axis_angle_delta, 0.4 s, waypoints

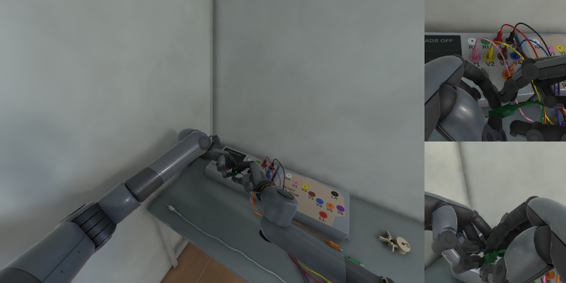R 587 -76 174, 46 61 -65, 89 -37 28, 21, tips 17 28 124, 25 66 124, 6 65 124, -13 40 67. L 600 -60 152, -51 -48 -71, -84 43 32, 1, tips 17 -33 108, 25 -56 109, 6 -45 64, -14 -43 56. Base. Camera 137 2 668, 80 2 -61, 3 -100 0

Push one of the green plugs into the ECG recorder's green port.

right position: 0.2 0.4 -0.3; rotation: -0.18 -0.81 -0.57 0.1; gripper: 0.7; thumb: 0.0 0.7 0.0; index: 0.0 -0.7 0.0; middle: 0.0 -0.8 0.0; ring: 0.0 0.0 -0.1
left position: 0.0 0.0 0.0; gripper: 0.0; thumb: 0.2 -0.7 -0.3; index: -0.1 0.8 -0.5; middle: 0.0 0.0 0.0; ring: 0.0 0.0 0.1
base: 0.0 0.0 0.0
